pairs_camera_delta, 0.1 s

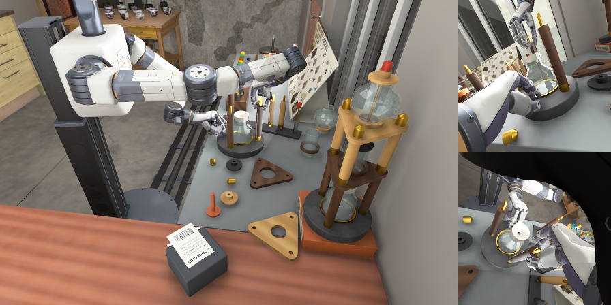R 121 -181 1090, 0 79 61, -76 -40 51, 21, tips 15 27 124, 24 63 126, 6 63 126, -10 40 66, -22 39 60. L -30 -80 1189, 61 72 34, -79 58 19, 3, tips 16 -38 124, 24 -56 126, 6 -56 125, -10 -40 66, -22 -39 60. Base. Camera 710, 0 -79 -61

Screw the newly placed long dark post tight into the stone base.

R: position x=+1 y=+1 z=+0 rotation rx=-0.3 ry=+2.8 rz=+2.2 grip=-17 thumb thumb_x=+0 thumb_y=+12 thumb_z=-3 index index_x=-2 index_y=-6 index_z=-3 middle middle_x=+0 middle_y=-8 middle_z=-3 ring ring_x=+0 ring_y=+0 ring_z=-2 little little_x=+1 little_y=+0 little_z=-2 | L: position x=-1 y=+4 z=+3 rotation rx=+0.3 ry=-0.3 rz=+0.4 grip=+18 thumb thumb_x=-4 thumb_y=+18 thumb_z=+4 index index_x=+0 index_y=+0 index_z=-1 middle middle_x=+0 middle_y=+0 middle_z=+0 ring ring_x=+0 ring_y=+0 ring_z=-1 little little_x=+0 little_y=+0 little_z=+0 | base forward=+0 left=+0 turn_left=+0.0
